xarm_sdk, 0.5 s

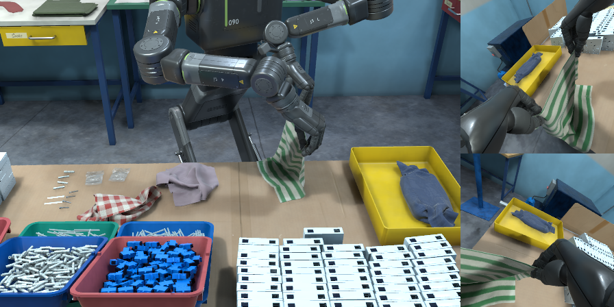R 571 -90 172, -15 4 -99, 61 79 -6, 0, tips 14 43 125, 20 53 126, 4 49 127, -13 47 122, -28 49 109. L 381 -2 163, 6 -20 -98, -84 -54 6, 0, tips 15 -42 125, 22 -52 126, 3 -47 125, -12 -47 121, -28 -49 109. Base. Camera 1424 -715 808, -76 37 -53, 44 90 -1
right.set_servo_cartesian([571.1, -90.0, 171.6, -176.3, -8.0, 142.0])
right.set_gripper_position(0)
right.move_thumb(14.1, 43.4, 125.1)
right.move_index(20.1, 52.9, 126.3)
right.move_middle(4.5, 48.8, 126.6)
right.move_ring(-12.9, 47.3, 122.0)
right.move_little(-28.1, 49.0, 108.9)
left.set_servo_cartesian([381.1, -2.2, 163.1, 176.7, -11.8, -56.8])
left.set_gripper_position(0)
left.move_thumb(15.2, -41.9, 125.0)
left.move_index(22.5, -52.3, 126.2)
left.move_middle(3.4, -47.4, 125.1)
left.move_ring(-12.5, -47.0, 121.2)
left.move_little(-27.7, -49.4, 109.5)
base.move(0.0, 0.0, 0.0)

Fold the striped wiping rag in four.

right.set_servo_cartesian([584.9, -60.9, 143.1, -176.0, -7.9, 142.1])
right.move_thumb(17.1, 63.9, 117.2)
right.move_index(19.5, 37.4, 119.9)
right.move_middle(4.8, 42.1, 122.9)
right.move_ring(-12.9, 48.1, 122.0)
right.move_little(-28.0, 49.0, 108.9)
left.set_servo_cartesian([394.2, 27.1, 134.7, 176.1, -12.0, -56.6])
left.move_thumb(17.3, -62.2, 116.6)
left.move_index(20.4, -40.3, 121.1)
left.move_middle(4.3, -42.4, 122.6)
left.move_ring(-12.4, -47.8, 121.1)
left.move_little(-27.6, -50.1, 109.4)
